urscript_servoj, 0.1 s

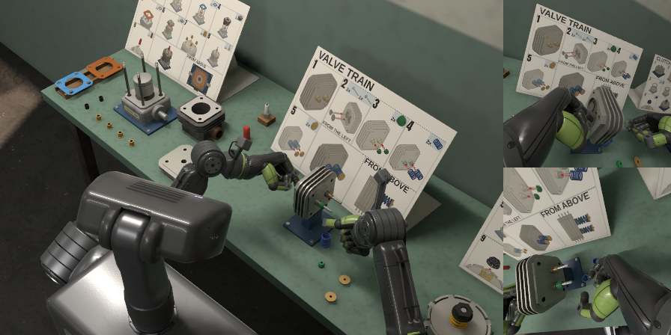R joints 52 20 -42 98 57 -87 108, 519 13 95, -12 85 -52, 66 -32 -67, 16, tips 18 25 106, 17 68 108, 6 43 74, -10 40 66, -22 39 59. L joints 25 17 -2 110 48 -75 48, 542 126 115, 13 -82 -56, -99 -16 1, 0, tips 21 -44 80, 17 -48 124, 6 -44 74, -10 -40 66, -22 -39 60. Torso joints 374. Base. Camera -231 -403 1127, 53 46 -71, 65 -76 0
servoj([0.9093, 0.3536, -0.7333, 1.7142, 0.9887, -1.5119, 1.8920]) # right
rq_move(214) # right
set_thumb([0.018, 0.025, 0.106]) # right
set_index([0.017, 0.068, 0.108]) # right
set_middle([0.006, 0.043, 0.074]) # right
set_ring([-0.010, 0.040, 0.066]) # right
set_little([-0.022, 0.039, 0.059]) # right
servoj([0.4414, 0.2920, -0.0386, 1.9252, 0.8355, -1.3080, 0.8310]) # left
rq_move(255) # left
set_thumb([0.021, -0.044, 0.080]) # left
set_index([0.017, -0.048, 0.124]) # left
set_middle([0.006, -0.044, 0.074]) # left
set_ring([-0.010, -0.040, 0.066]) # left
set_little([-0.022, -0.039, 0.060]) # left
set_torso([0.374])
set_base([0.000, 0.000, 0.0000])

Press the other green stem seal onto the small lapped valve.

servoj([0.9725, 0.3575, -0.8309, 1.7391, 0.9374, -1.5769, 1.8795]) # right
rq_move(213) # right
set_middle([0.006, 0.044, 0.074]) # right
set_little([-0.021, 0.039, 0.059]) # right
servoj([0.4427, 0.2911, -0.0405, 1.9277, 0.8355, -1.3102, 0.8334]) # left
set_index([0.017, -0.046, 0.124]) # left
set_ring([-0.010, -0.040, 0.067]) # left
set_torso([0.373])
set_base([0.000, 0.000, 0.0001])
